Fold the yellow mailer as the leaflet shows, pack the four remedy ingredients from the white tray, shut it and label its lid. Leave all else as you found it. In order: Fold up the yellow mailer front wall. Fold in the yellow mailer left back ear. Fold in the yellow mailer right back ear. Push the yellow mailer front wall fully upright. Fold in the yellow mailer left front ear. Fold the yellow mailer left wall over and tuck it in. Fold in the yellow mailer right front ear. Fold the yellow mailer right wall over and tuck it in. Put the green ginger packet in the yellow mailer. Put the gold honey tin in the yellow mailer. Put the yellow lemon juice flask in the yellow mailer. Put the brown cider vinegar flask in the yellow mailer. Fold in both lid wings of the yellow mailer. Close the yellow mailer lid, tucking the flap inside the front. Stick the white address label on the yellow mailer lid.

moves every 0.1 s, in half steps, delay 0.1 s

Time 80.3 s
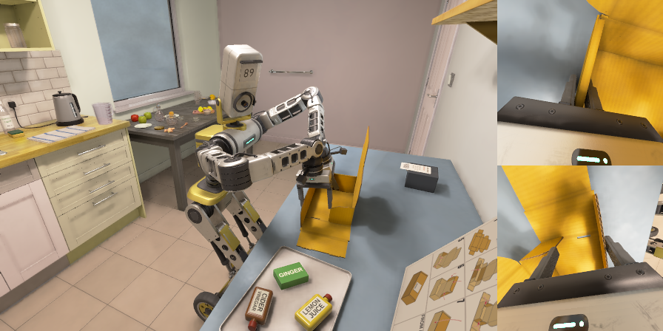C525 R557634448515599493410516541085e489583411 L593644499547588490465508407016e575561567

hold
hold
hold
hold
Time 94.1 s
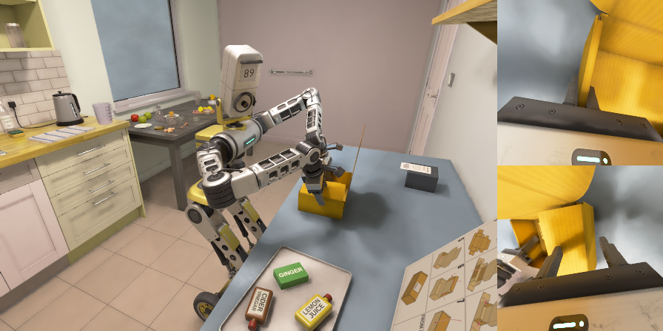C525 R564626455540586532472545415067e479593407 L591644508542588479456500410009e578565584

R513526525484502507500
R508534508474506508494
R506536499468510507500
R506532493464510504490
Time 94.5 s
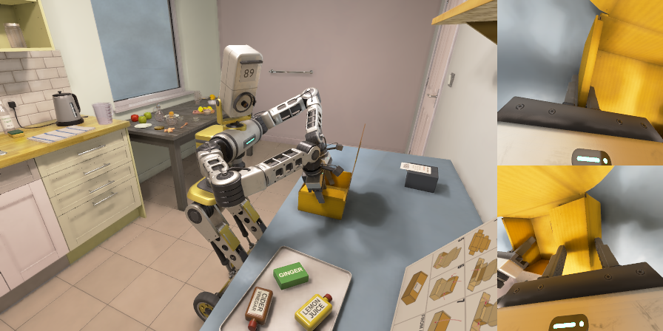C525 R566631459537591520468533411054e487591409 L591644508542589480457500410009e578565584

R506526491463510500500
R502500500508498500500 L502504498500500502500
hold
R500490500 L502502498
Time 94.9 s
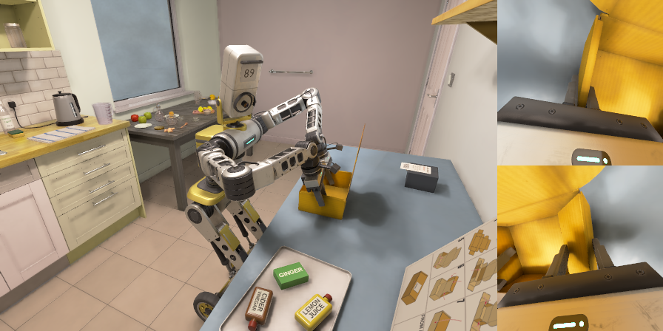C525 R566633458537592513465526410045e488590410 L592644508541589479457499410009e578565584

hold
R502498502500500500500
R502502500498500502497 L500502500502500498511
R502510498487502501496
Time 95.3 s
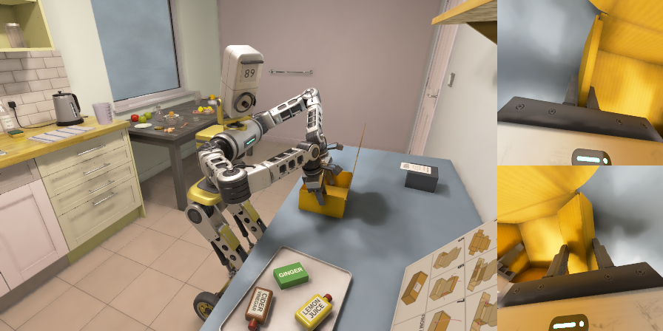C525 R566633458536592512465526410042e488590410 L592644508542588479457499410019e578565585

R505516497476506499500
R505520497472508498500 L500506500
hold
R502510498494502499500
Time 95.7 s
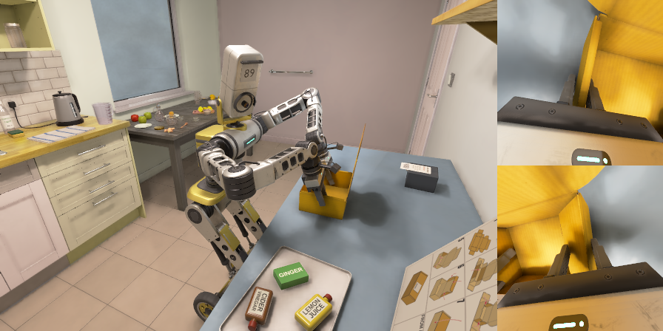C525 R567636458537593497462512408041e493588412 L592644508542589479457499410020e578565584

hold
R500506498500500500503
hold
hold
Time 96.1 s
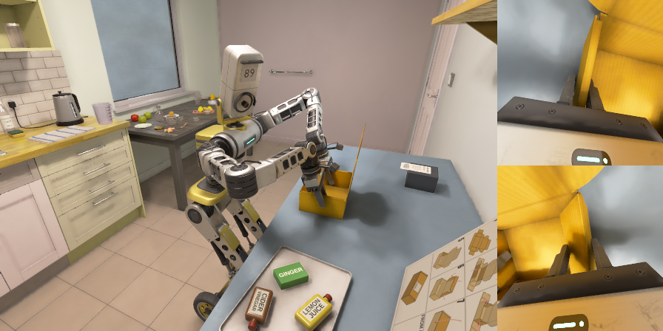C525 R567636458538593496462512408044e493588412 L591644508541589480457500410020e578565584

R500500500 L500500500500500500500
hold
hold
hold
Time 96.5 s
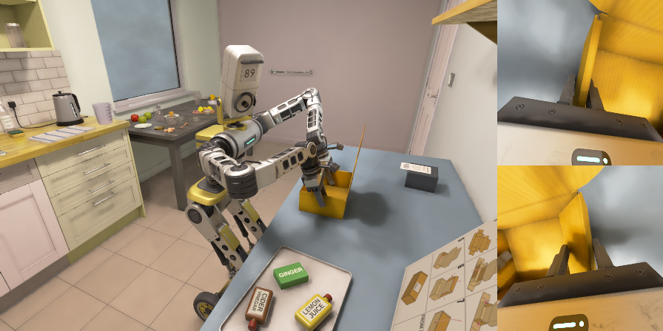C525 R567636458538593496462512408044e493588412 L591644508541589480457499410020e578565584

hold
R503512497490502498500 L500504500
R503522495480506496500 L500508500
R505528497479508493500 L500510500
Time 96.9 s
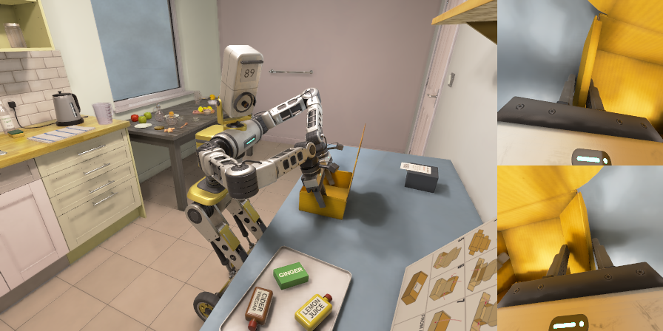C525 R567638457539591489460506409044e494588413 L591644508541589480457499410020e578565584

R504530499483506494500 L500512500
R502532498
R502532500496502499500
R502530500
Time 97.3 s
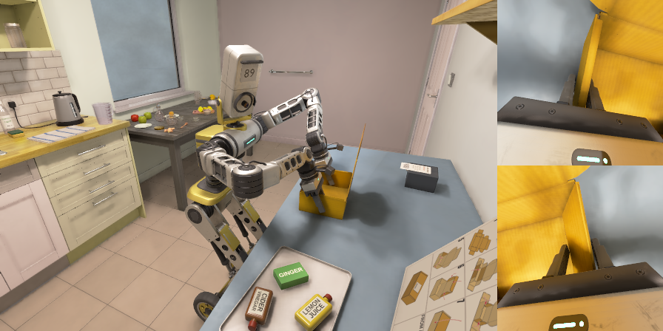C525 R568643457542589481457500409044e497590414 L591644508541589480457499410020e578565584

R502536502498502502505
R502538502
hold
hold
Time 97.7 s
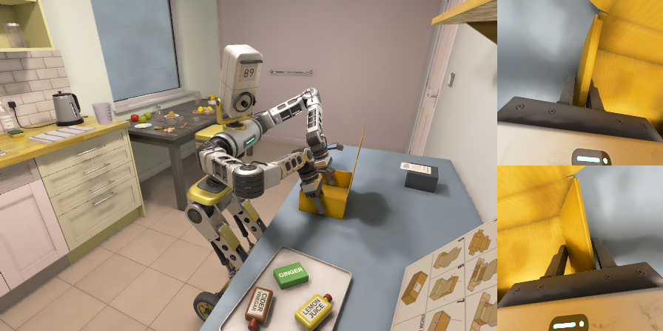C525 R568644457540590480457499410049e498590414 L591644508541589480457499410020e578565584

R503532503498502498500
hold
hold
R504530499
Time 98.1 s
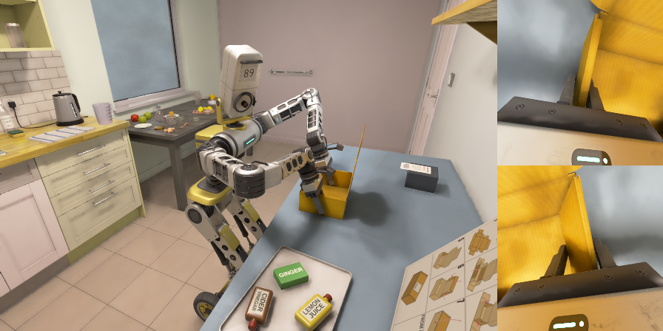C525 R568644458538590480457498410049e499590415 L591644508540589480457499410020e578565584

L502510500
hold
hold
R503508497497502495500
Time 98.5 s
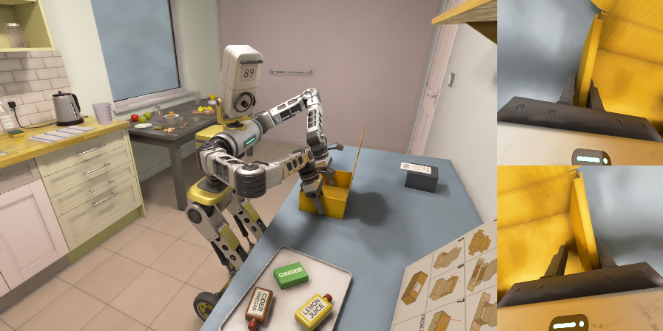C525 R568645458538590479457498410049e499590415 L591644508540589480457499410020e578565584

R501492494497502497500
R498488489495504497500
R496492483493504496484
R495496478492504498500
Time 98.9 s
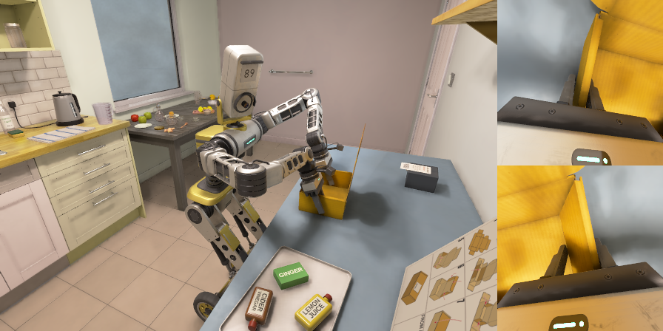C525 R567643456537589474455493411034e500589415 L591644508540589480457499410020e578565584

R494498474494504499471
R497502487
R500504498
R500508498498502502500
